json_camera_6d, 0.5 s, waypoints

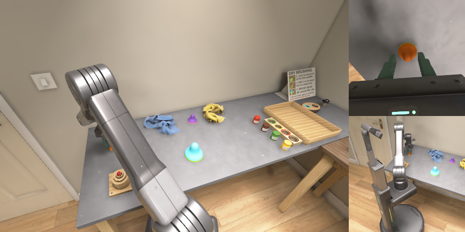R -353 155 896, 0 79 62, 100 -1 2, 45. Base. Camera 715, 0 -79 -62
{"arm": {"position": [-0.353, 0.155, 0.896], "rotation": [-0.024, -0.617, 0.787, 1.000, -0.012, 0.021], "gripper": 0.045}, "base": [0.000, 0.000, 0.000]}

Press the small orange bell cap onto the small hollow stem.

{"arm": {"position": [-0.352, 0.156, 0.896], "rotation": [-0.024, -0.617, 0.786, 1.000, -0.012, 0.022], "gripper": 0.010}, "base": [0.000, 0.000, 0.000]}
